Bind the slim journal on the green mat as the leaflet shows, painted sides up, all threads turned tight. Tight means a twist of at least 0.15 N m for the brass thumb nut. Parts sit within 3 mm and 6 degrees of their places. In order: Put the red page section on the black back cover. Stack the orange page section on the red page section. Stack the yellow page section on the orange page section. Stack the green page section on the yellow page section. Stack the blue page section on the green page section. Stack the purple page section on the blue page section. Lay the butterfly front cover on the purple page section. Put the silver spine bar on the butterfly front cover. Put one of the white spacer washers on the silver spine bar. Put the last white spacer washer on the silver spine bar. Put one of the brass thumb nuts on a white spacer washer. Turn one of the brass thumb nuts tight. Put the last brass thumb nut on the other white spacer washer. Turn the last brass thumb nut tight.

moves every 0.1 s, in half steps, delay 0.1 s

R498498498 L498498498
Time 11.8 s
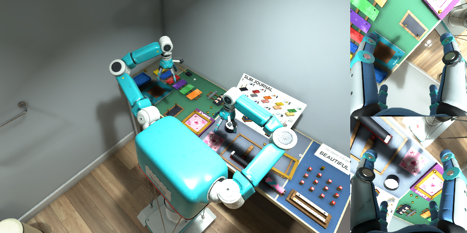C551 R570739430500600500434500575126t500427623i572500623m500572623r428500623e616694375 L491719512500600500565500424126t500573623i573500623m500427623r427500623e427691489

B500500498
B499500492
R500498500 B498500483
B498500473
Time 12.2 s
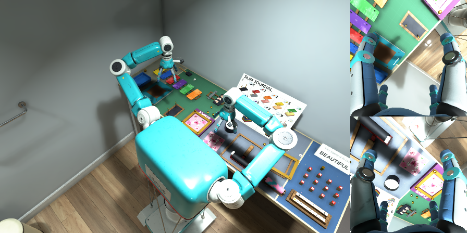C551 R571739429500600499436500577126t500427623i572500623m500572623r428500623e616694372 L494719513500600500564500423126t500573623i573500623m500427623r427500623e428691491

L500496498 B497499465
R502498498 B496498459
L502498500 B495497452
L502498500 B495496444
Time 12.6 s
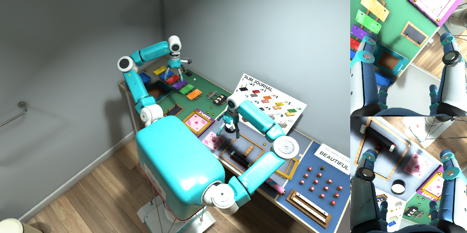C551 R575739421500600500445500583126t500427623i572500623m500572623r428500623e614694360 L508719513500600500555500416126t500573623i573500623m500427623r427500623e441691499

B494494437
L502498500 B493493430
B493491422
R500496498 B493490416
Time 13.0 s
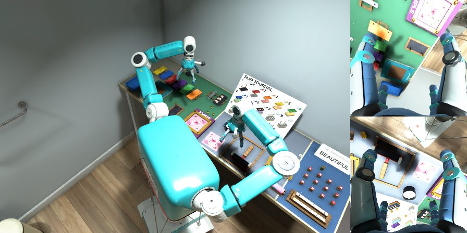C551 R579739408500600500460500592126t500427623i572500623m500572623r428500623e607694341 L529719510500600500539500408126t500573623i573500623m500427623r427500623e461691508

R502498498 B493488411
L500498500 B494486406
L502498498 B495484403
B495483403
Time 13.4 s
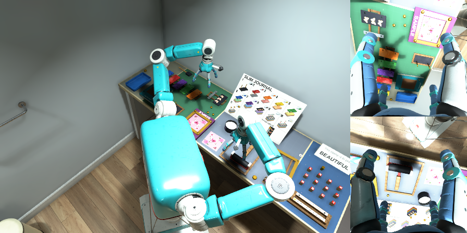C551 R582739389499600500482500598126t500427623i572500623m500572623r428500623e594694318 L557719500500600500518500402126t500573623i573500623m500427623r427500623e490691514

L500498500 B495481403
B495478406
B494475409
B494473412
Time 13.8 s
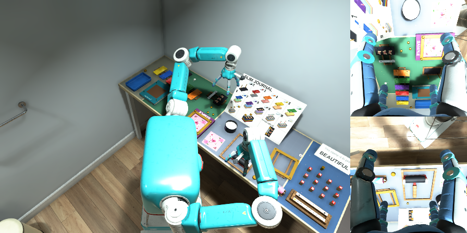C551 R582739370499600500506500600126t500427623i572500623m500572623r428500623e576694298 L585719484500600500493500400126t500573623i573500623m500427623r427500623e523690514

B494471413
B495469419
B494467426
B494465435
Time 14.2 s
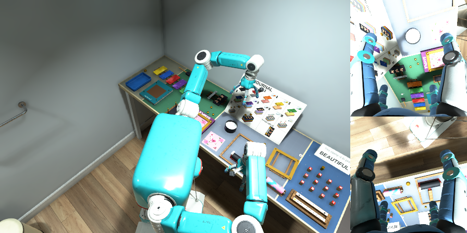C551 R579739353499600500528500596126t500427623i572500623m500572623r428500623e557694285 L606719464500600500471500404126t500573623i573500623m500427623r427500623e552690506

L496498502 B495463441
B495461447
B495459459
L497498506 B495458466
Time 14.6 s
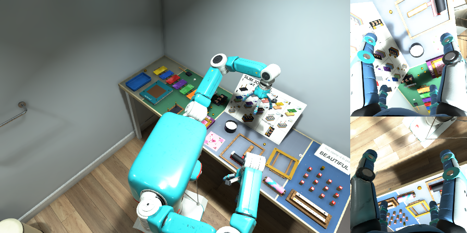C551 R575739342499600500542500591126t500427623i572500623m500572623r428500623e543694278 L618719447500600500458500409126t500573623i573500623m500427623r427500623e571691498

B496456475
B496455486
B496454497
B493454501
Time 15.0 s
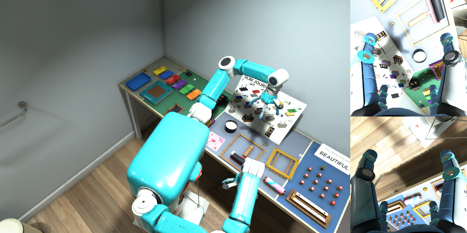C551 R573739338499600500547500588126t500427623i572500623m500572623r428500623e538694276 L622719441500600500453500412126t500573623i573500623m500427623r427500623e578691494

R496496504 B485454501
L494496505 B473456486
B463458477
R494496501 B455459477
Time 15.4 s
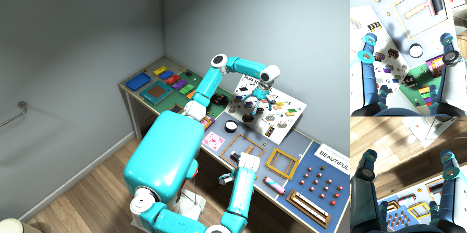C551 R566739345499600500543500590126t500427623i572500623m500572623r428500623e534694281 L611719450500600500456500410126t500573623i573500623m500427623r427500623e564691501

B448460477
B441461477
B435462476
B431463476
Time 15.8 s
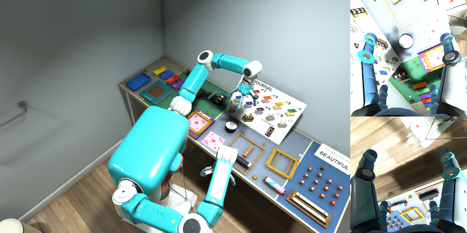C551 R545739355499600500543500590126t500427623i572500623m500572623r428500623e513694291 L590719460500600500456500410126t500573623i573500623m500427623r427500623e543691511

B428465476
B427466476
B427467476
B430468476
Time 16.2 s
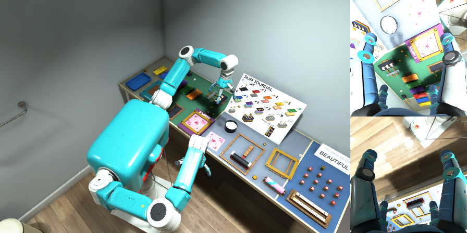C551 R519739368500600500543500590126t500427623i572500623m500572623r428500623e487694303 L563719473501600500456500410126t500573623i573500623m500427623r427500623e517691523

B432469476
B438470476
B445471476
B453472476
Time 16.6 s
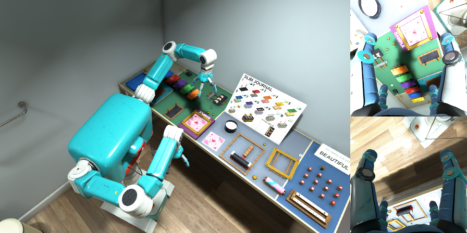C551 R496738378500600500543500590126t500427623i572500623m500572623r428500623e464694314 L541719484501600500457500410126t500573623i573500623m500427623r427500623e495691534

B461472476
B471472476
B481472476
B490472479
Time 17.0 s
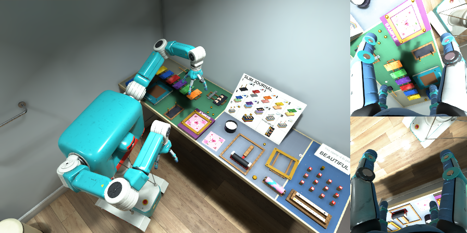C551 R487738383500600500543500590126t500427623i572500623m500572623r428500623e455694319 L531719488501600500456500410126t500573623i573500623m500427623r427500623e485691538

B495472489
R502498498 B496472517
L497498506 B495472542
B495473552
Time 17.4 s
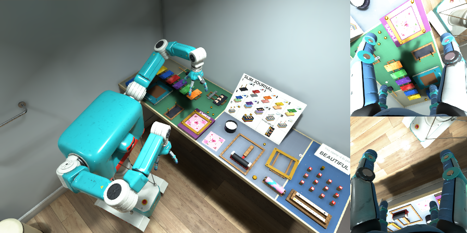C551 R488739385499600500539500592126t500427623i572500623m500572623r428500623e458694320 L528719492500600500460500408126t500573623i573500623m500427623r427500623e480691541

R498496502 B495476555
B496477567
R500500502 L500498502 B496478577
L494498505 B496481572
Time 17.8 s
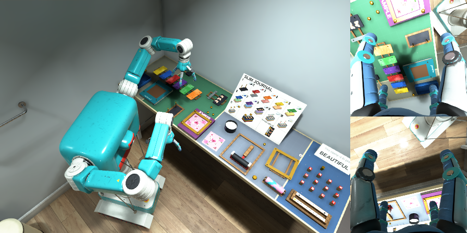C551 R491739401499600500521500598126t500427623i572500623m500572623r428500623e474694331 L510719513500600500478500402126t500573623i573500623m500427623r427500623e453691551

L498498500 B496485565
B497486563
R500498502 B498488559
B498490547
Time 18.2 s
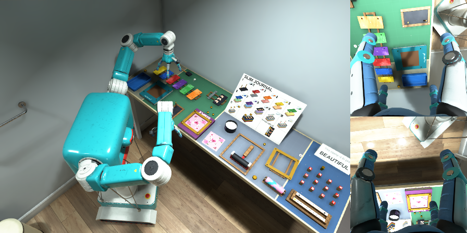C551 R491739415499600500503500600126t500427623i572500623m500572623r428500623e488694343 L489719529501600500496500400126t500573623i573500623m500427623r427500623e426692556

L502498500 B499492534
R502498498 L504498500 B499493520
hold
L498496498
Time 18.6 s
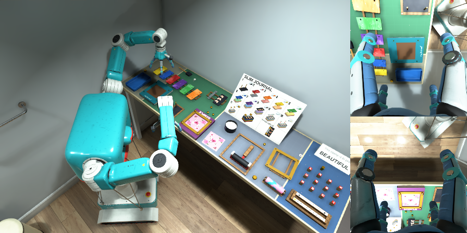C551 R491739420499600500496500600126t500427623i572500623m500572623r428500623e492694348 L482719534500600500503500400126t500573623i573500623m500427623r427500623e417691557

R496496498
hold
hold
hold
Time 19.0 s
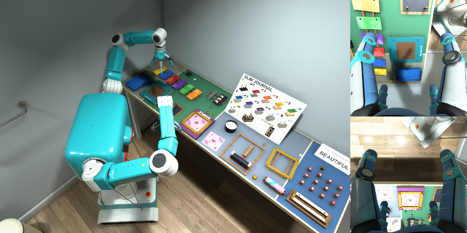C551 R491739420499600500496500600126t500427623i572500623m500572623r428500623e492694348 L482719534500600500503500400126t500573623i573500623m500427623r427500623e417691557

R498498476 L504518520500486500500t500497500i496500500m500504500r503500500 B500500500
R499498450 L510540541500470500500t500488500i488500500m500512500r512500500
R503498423 L515558559500458500500t500488500i488500500m500512500r512500500
R501496407 L519568571500448500500t500490500i489500500m500511500r511500500
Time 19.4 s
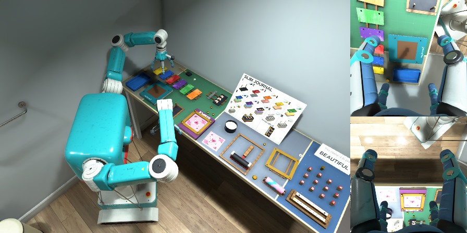C551 R491739410500600500496500600126t500427623i572500623m500572623r428500623e491695338 L484727541500600500522500402112t500563623i562500624m500438624r437500624e416695558

R501498400 L519574577500444500500t500493500i491500500m500509500r509500500
R503498399 L519576579502444500500t500495500i496500500m500504500r504500500
R503498401e467504405 L519576579502444500500t500495500i496500500m500504500r504500500
R503496401 L519574577502446500500t500502500i493500500m500507500r506500500
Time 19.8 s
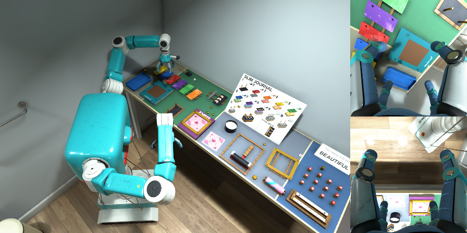C551 R492739389500600500496500600126t500427623i572500623m500572623r428500623e486697317 L489744558500600500560500420097t500555624i555500623m500445623r444500624e416697559

R503496399 L519572577500446500500t500489501i474500498m500526498r526500498e524506502
R507498401 L519572577500446498500t500499500i499500500m500501500r501500500
R511498401498500498500 L520582585502440498500t500499499i506500500m500494500
R511498403 L520582583502442500500r488500500
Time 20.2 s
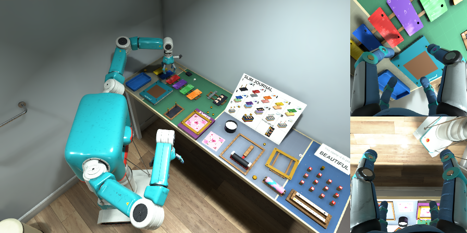C551 R494738367500600500496500600126t500427623i572500623m500572623r428500623e475699298 L494760575500600500587500451085t500552624i547500624m500453624r453500624e423698559

R505498403 L519576573502446500500
R497498406 L516578565502448500500e556530497
R493498424 L510570543502456500500e542528496
R491496447 L502558522500464498500
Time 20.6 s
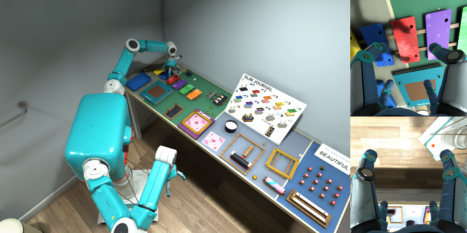C551 R494739348500600500496500600126t500427623i572500623m500572623r428500623e461701285 L497778588499600500599501487092t500553623i552500624m500448624r447500623e435703558

R493496472 L501528508500480498500
hold
R498498500
L498498498500500500500
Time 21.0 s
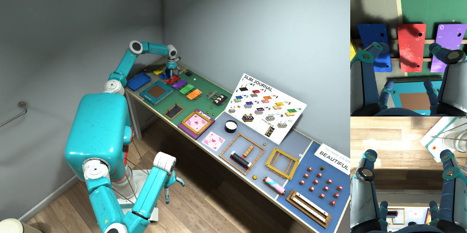C551 R493738344500600500496500600126t500427623i572500623m500572623r428500623e458701283 L498782589500600500600500496092t500553623i552500624m500448624r447500623e437704557

hold
hold
hold
R498496500 L498496500
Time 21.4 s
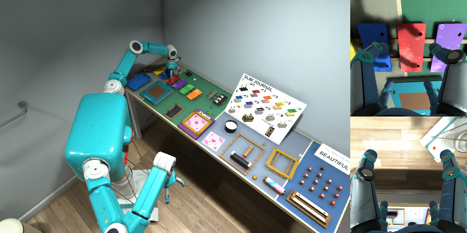C551 R493739344500600500496500600126t500427623i572500623m500572623r428500623e458701283 L498782589500600500600500496092t500553623i552500624m500448624r447500623e437704557

L498494500
R498496500
hold
hold
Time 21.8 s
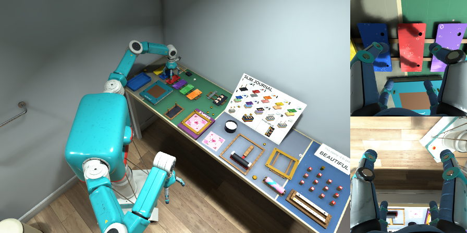C551 R493738344500600500496500600126t500427623i572500623m500572623r428500623e458701283 L498781589500600500600500496092t500553623i552500624m500448624r447500623e436704557

L506516499500498500500
L512534499
L512540499502498500500
L508534501t500494500i497500500m500503500r504500500
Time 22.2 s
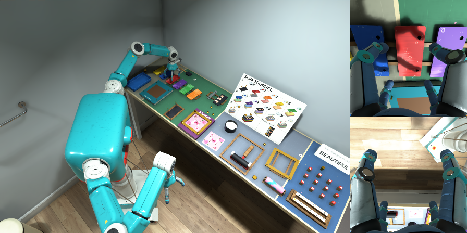C551 R493738344500600500496500600126t500427623i572500623m500572623r428500623e458701283 L500788589500600500600500497092t500553623i552500624m500448624r447500623e440707557

R498496500 L502528500t500486500i489500500m500511500r512500500
L500522500
L498512500i489500500m500511500r512500500
Lt500496500i495500500m500505500r505500500
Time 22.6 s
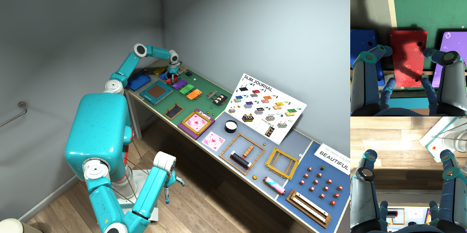C551 R493738344500600500496500600126t500427623i572500623m500572623r428500623e458701283 L500793589500600500600500497070t500540623i543500624m500457624r458500623e442709557

Lt500500499i499500500m500501500r501500500
L500498500t500490498i484500497m500515497r516500497
Lt500480494i470500491m500530491r530500491
L500500500t500473491i461500485m500539485r539500485
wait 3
L498484500500504500500
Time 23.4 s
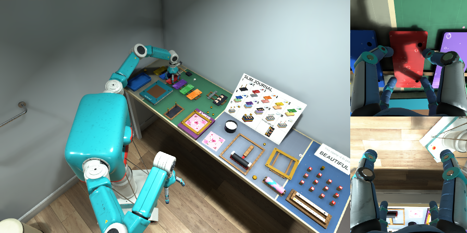C551 R493738344500600500496500600126t500427623i572500623m500572623r428500623e458701283 L500793589500600500600500498069t500540623i543500624m500458624r458500624e442709556

L498466500500514500500
L500444500500538500500
L498432498500564500500
L497434486498580500500
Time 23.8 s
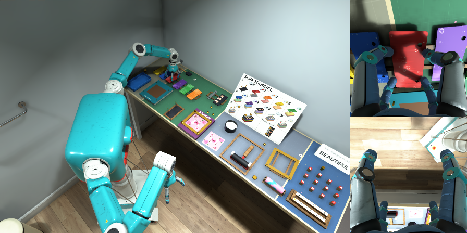C551 R493738344500600500496500600126t500427623i572500623m500572623r428500623e458701283 L500785589500600500597500477069t500540623i543500624m500458624r458500624e439706557

L496444474498584500500
L494460452498586500500
L490476433500586500500
L489488423500586500500
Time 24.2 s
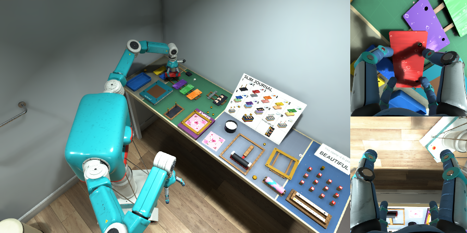C551 R493738344500600500496500600126t500427623i572500623m500572623r428500623e458701283 L499774581500600500565500424069t500540623i543500624m500458624r458500624e431702558

L488494419498586500500e474488502
L488498417498586500500
L488496415498586500500
L486496417498586500500
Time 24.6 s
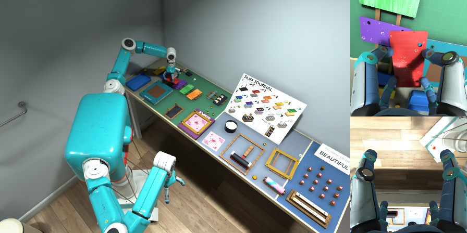C551 R493738344500600500496500600126t500427623i572500623m500572623r428500623e458701283 L497774564500600500505500400069t500540623i543500624m500458624r458500624e426700559

L488496417498586500500
L488498415500586500500
L488498415500584500500
L486498417498584500500
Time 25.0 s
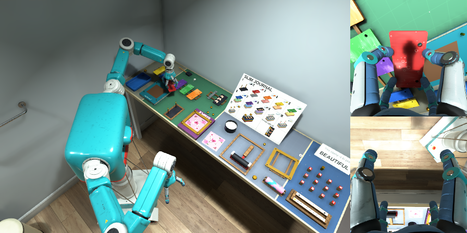C551 R493738344500600500496500600126t500427623i572500623m500572623r428500623e458701283 L494773545500600501444501417069t500540623i543500624m500458624r458500624e425700559

L488496417498586500500
L488496417498586500500e523490492
L489496421500582500500e527486489
L490496433500570500500
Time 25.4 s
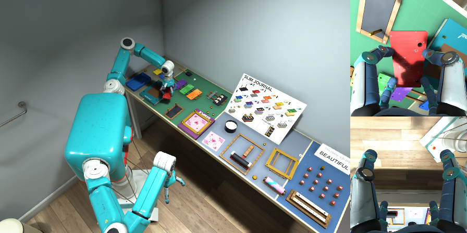C551 R493738344500600500496500600126t500427623i572500623m500572623r428500623e458701283 L491773527500600500405500468069t500540623i543500624m500458624r458500624e429698558

L492498453500550502500
L494498476498526500500
L497498492498508500500
hold
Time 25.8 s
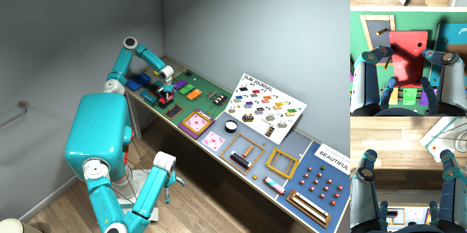C551 R493738344500600500496500600126t500427623i572500623m500572623r428500623e458701283 L490773519500600500400500499069t500540623i543500624m500458624r458500624e432698557

hold
L512500483
L525504466
L534506457
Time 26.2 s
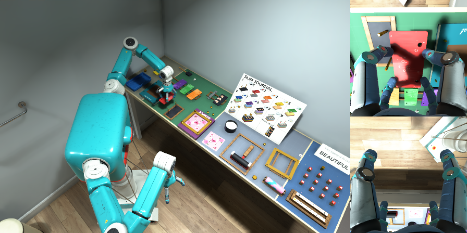C551 R493738344500600500496500600126t500427623i572500623m500572623r428500623e458701283 L492774516500600500400500499069t500540623i543500624m500458624r458500624e437697555

L534508457
L534508457
L530506459
L520508474
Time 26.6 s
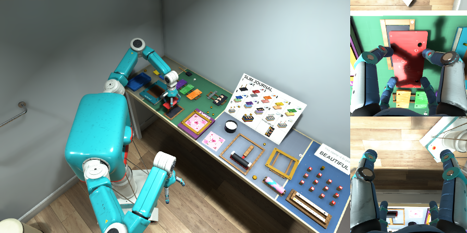C551 R493738344500600500496500600126t500427623i572500623m500572623r428500623e458701283 L500776506500600500400500498069t500540623i543500624m500458624r458500624e449697550

L507510489
L500508500
L498506500
L498506500e504496496
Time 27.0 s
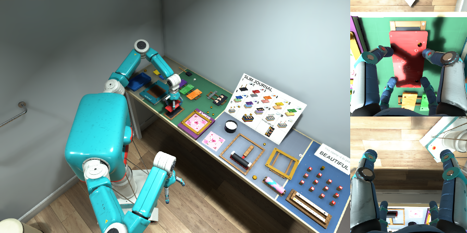C551 R493738344500600500496500600126t500427623i572500623m500572623r428500623e458701283 L501778504500600500400500498069t500540623i543500624m500458624r458500624e451698549

L498506500
hold
hold
hold
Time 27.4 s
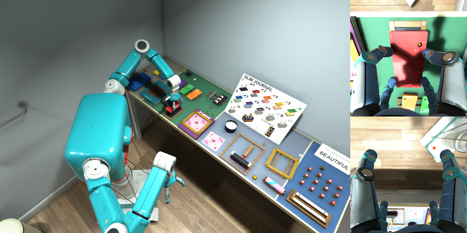C551 R493738344500600500496500600126t500427623i572500623m500572623r428500623e458701283 L501780504500600500400500498069t500540623i543500624m500458624r458500624e451697549

L500502502
L502508504
L498506500
L494500497502498500500
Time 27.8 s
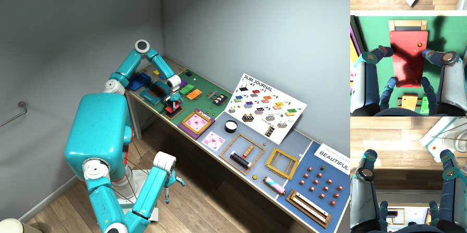C551 R493738344500600500496500600126t500427623i572500623m500572623r428500623e458701283 L502781504500600500400500498069t500540623i543500624m500458624r458500624e452698549

L498500496502500500500
L504500498500502500500
L502498502
L496498504500498500500
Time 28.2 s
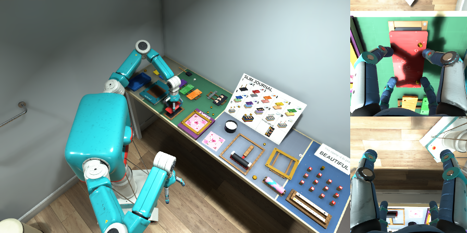C551 R493738344500600500496500600126t500427623i572500623m500572623r428500623e458701283 L502782504500600500400500499069t500540623i543500624m500458624r458500624e452698548

L494500501
L495500494500500500500
L500500496
L500500502
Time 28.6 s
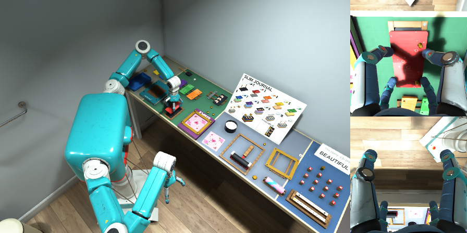C551 R493738344500600500496500600126t500427623i572500623m500572623r428500623e458701283 L501782504500600500400500498069t500540623i543500624m500457624r458500624e452698548

hold
hold
hold
hold
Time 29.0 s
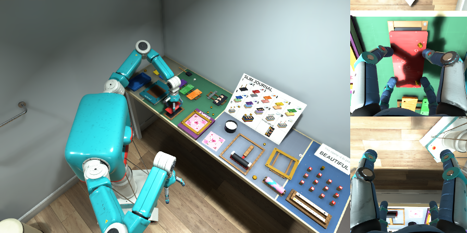C551 R493738344500600500496500600126t500427623i572500623m500572623r428500623e458701283 L502782504500600500400500498069t500540623i543500624m500458624r458500624e452698548

L498514500
L498532500
L500542500
L500540500
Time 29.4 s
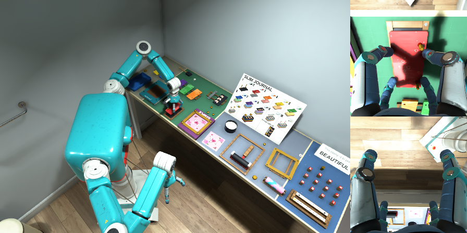C551 R493738344500600500496500600126t500427623i572500623m500572623r428500623e458701283 L502787504499600500400499498069t500540623i543500624m500458624r458500624e454701548

L498532500
L498520500
L498508500500500498500
hold
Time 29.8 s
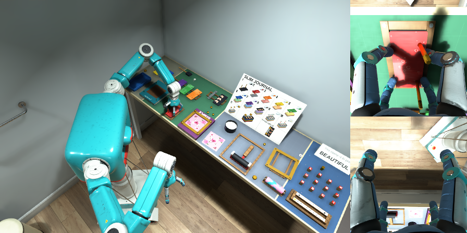C551 R493738344500600500496500600126t500427623i572500623m500572623r428500623e458701283 L502793504500600500400500498069t500540623i543500624m500457624r458500624e456703548

hold
Lt500474491m500538485r538500485
L498498502t500482496i471500492m500529492r528500492
Lt500499500i493500499m500507499r507500499
